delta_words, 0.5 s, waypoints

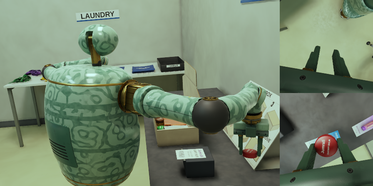R 352 496 874, 1 100 2, 94 0 -34, 48. L -243 440 1532, 1 100 -1, -70 0 -71, 30. Base. Camera 638, -2 27 96, 100 8 0

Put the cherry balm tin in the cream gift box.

R left 92 away 64 tipnear 2 cw 15 tipleft 1 close 6 L right 0 B500500500
